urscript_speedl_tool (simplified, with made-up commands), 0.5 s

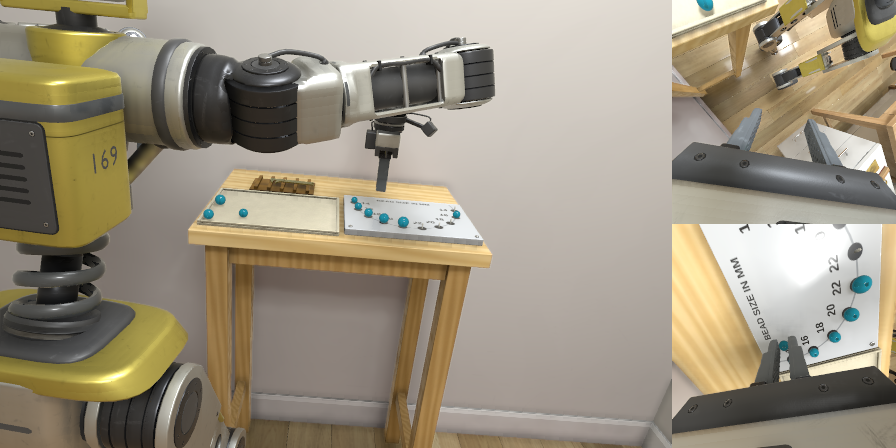R 125 301 986, 0 100 0, -9 -1 -100, 13. L -410 253 952, 5 88 -47, -68 -32 -67, 60. Base. Camera 358, 3 38 93, 100 -9 0

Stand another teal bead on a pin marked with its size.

right: speedl(in_tool([0.236, -0.021, 0.008, 0.00, -0.01, 0.00]), a=5)
right: rq_move(232)
left: speedl(in_tool([0.000, 0.000, 0.000, 0.00, 0.00, 0.00]), a=5)
left: rq_move(115)
set_base([0.000, 0.000, 0.000])
